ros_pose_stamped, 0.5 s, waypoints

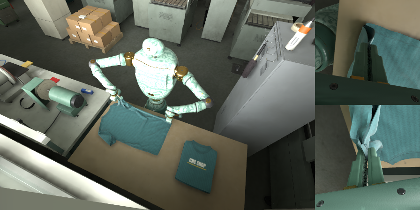R 326 -256 169, -25 0 -97, 97 0 -25, 4. L 311 263 101, -18 0 -98, 98 1 -18, 3. Base. Camera 992 391 1283, -55 -21 -81, -38 92 2
right_pose: {position: {x: 0.3262, y: -0.2561, z: 0.1691}, orientation: {x: -0.703, y: -0.701, z: 0.089, w: 0.087}}
right_gripper: {position: 0.0043}
left_pose: {position: {x: 0.3112, y: 0.2629, z: 0.1011}, orientation: {x: -0.699, y: -0.709, z: 0.062, w: 0.063}}
left_gripper: {position: 0.0031}
base: {forward: 0.0000, left: 0.0000, turn_left: 0.000}

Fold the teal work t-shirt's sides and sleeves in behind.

right_pose: {position: {x: 0.3236, y: -0.2550, z: 0.1711}, orientation: {x: -0.702, y: -0.701, z: 0.090, w: 0.088}}
right_gripper: {position: 0.0058}
left_pose: {position: {x: 0.3086, y: 0.2640, z: 0.1011}, orientation: {x: -0.699, y: -0.710, z: 0.062, w: 0.064}}
left_gripper: {position: 0.0025}
base: {forward: -0.0004, left: 0.0000, turn_left: 0.000}
